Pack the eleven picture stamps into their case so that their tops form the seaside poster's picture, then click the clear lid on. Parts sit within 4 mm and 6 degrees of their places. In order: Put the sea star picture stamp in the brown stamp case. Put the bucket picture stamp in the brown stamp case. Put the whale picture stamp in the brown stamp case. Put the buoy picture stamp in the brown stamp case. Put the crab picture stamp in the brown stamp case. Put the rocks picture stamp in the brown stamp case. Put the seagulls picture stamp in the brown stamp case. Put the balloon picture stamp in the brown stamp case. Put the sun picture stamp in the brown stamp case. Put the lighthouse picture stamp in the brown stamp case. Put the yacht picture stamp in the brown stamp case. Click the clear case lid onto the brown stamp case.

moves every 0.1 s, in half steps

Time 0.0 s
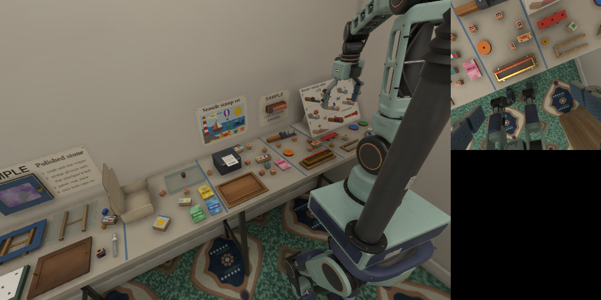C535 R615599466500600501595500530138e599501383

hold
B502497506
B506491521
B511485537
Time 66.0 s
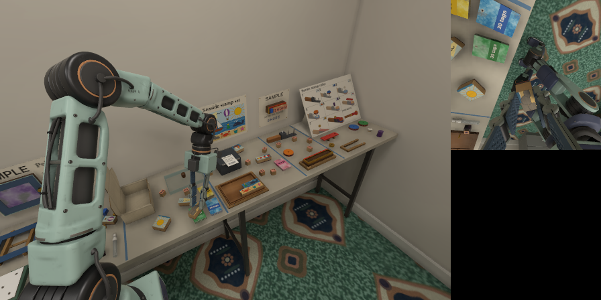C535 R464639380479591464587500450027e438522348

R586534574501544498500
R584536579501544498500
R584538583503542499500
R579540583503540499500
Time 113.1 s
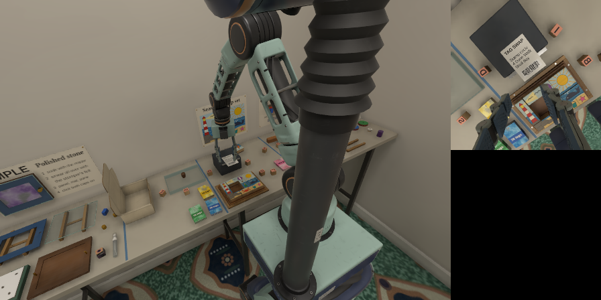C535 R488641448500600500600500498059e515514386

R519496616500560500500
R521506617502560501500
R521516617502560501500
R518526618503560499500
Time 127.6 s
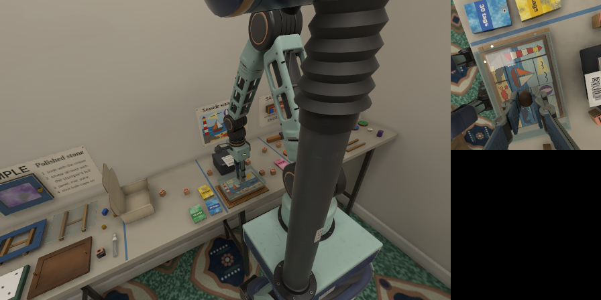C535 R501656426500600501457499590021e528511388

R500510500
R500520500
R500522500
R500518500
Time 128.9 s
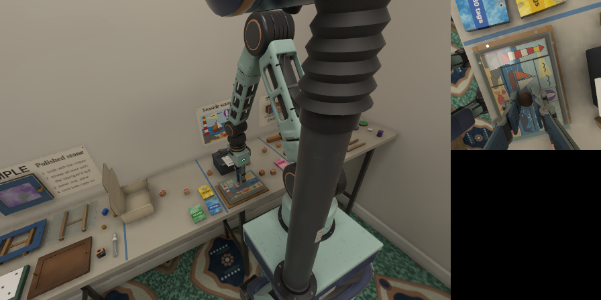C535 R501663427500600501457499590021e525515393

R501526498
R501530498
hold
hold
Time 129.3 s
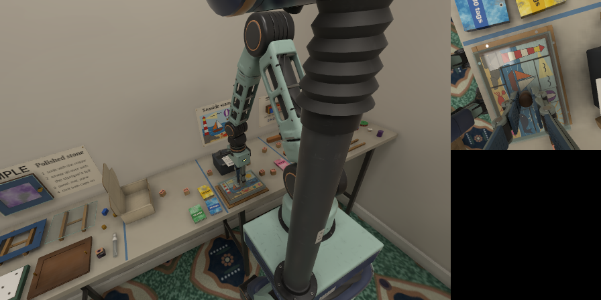C535 R501663426500600501457499590021e525515394

R500516500
R500506500
R500500500
R500496500
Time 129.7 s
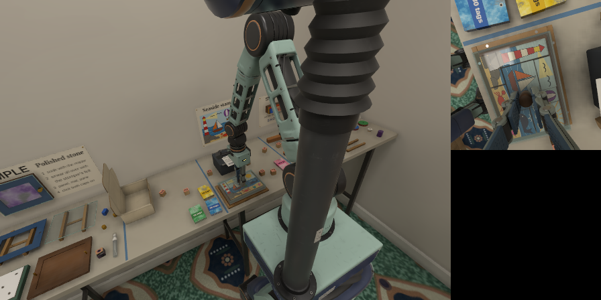C535 R501663427500600501457499590020e525515393

hold
hold
hold
R500498500500500500517
hold
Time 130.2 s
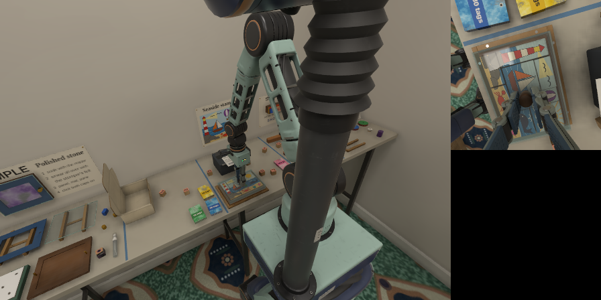C535 R501663427500600501457499590020e525515393

hold
hold
hold
hold
R500494500
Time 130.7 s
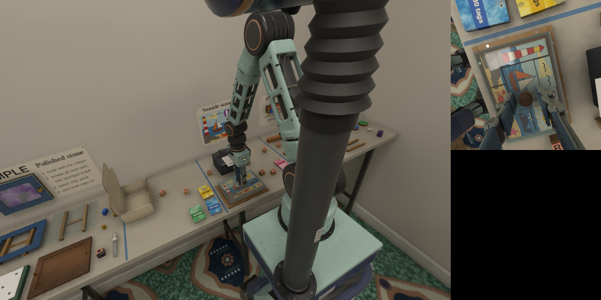C535 R501663427500600501457499590038e525515393

R500482500
R501464498
R503446495
R507432486
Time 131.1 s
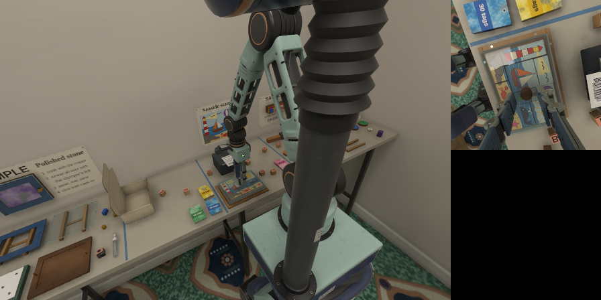C535 R501655426500600501457499590038e529511387

R513424473
R515434469
R512456475
R507478486
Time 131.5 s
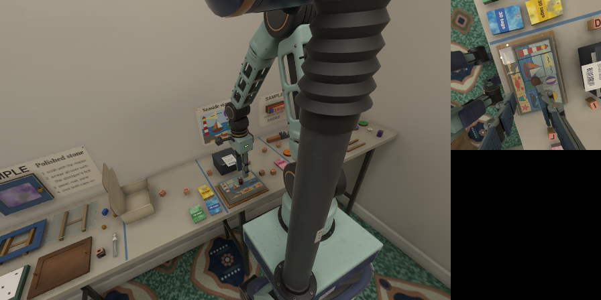C535 R504643421500600502457499590038e535504373

hold
R501500498
hold
hold
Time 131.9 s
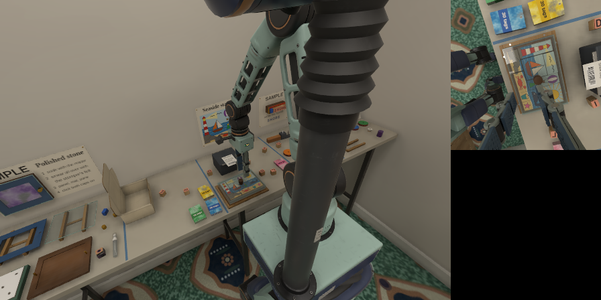C535 R504641420500600501457499590038e535503372

hold
hold
hold
hold
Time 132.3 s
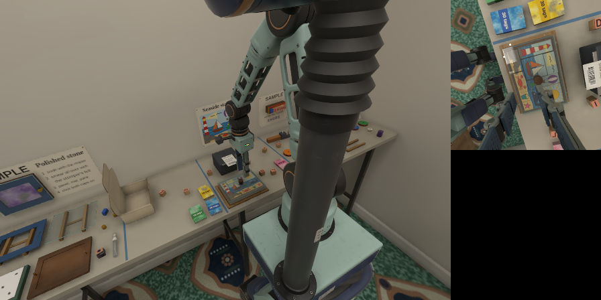C535 R504641420500600501457499590038e535503372

hold
hold
hold
hold
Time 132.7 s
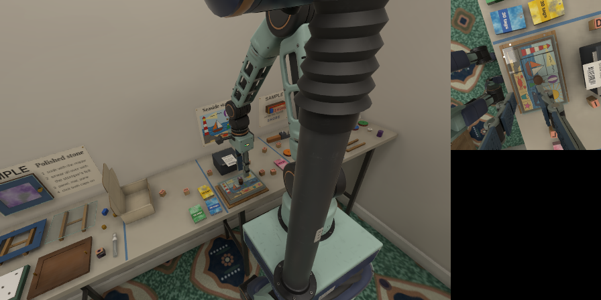C535 R504641420500600501457499590038e535503372

done
